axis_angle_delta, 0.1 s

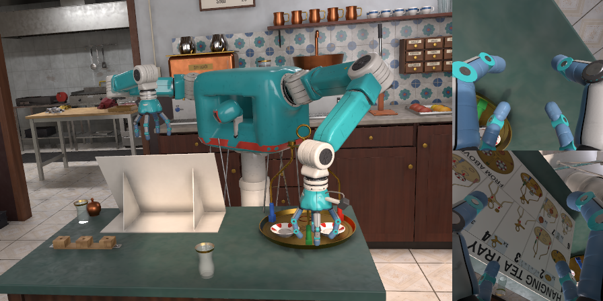R 361 -162 319, -2 0 -100, -58 81 1, 104, tips 0 -59 123, 58 0 124, 0 59 123, -59 0 123. L 382 533 110, 1 -2 -100, 80 60 0, 65, tips 0 41 123, 38 0 123, 0 -38 123, -38 0 123. Base. Camera 1262 1103 575, -69 -69 -22, -69 72 -7

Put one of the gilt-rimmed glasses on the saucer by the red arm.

right position: 0.0 0.0 0.0; thumb: 0.0 -0.1 0.0; index: 0.0 0.0 0.0; middle: 0.0 0.0 0.0; ring: 0.0 0.0 0.0
left position: 4.4 -2.9 1.3; rotation: 0.00 0.01 -1.00 6.0; gripper: 6.8; thumb: 0.0 0.0 0.0; index: 0.2 0.0 0.0; middle: 0.0 -0.2 0.0; ring: -0.2 0.0 0.0
base: 0.0 0.0 0.0
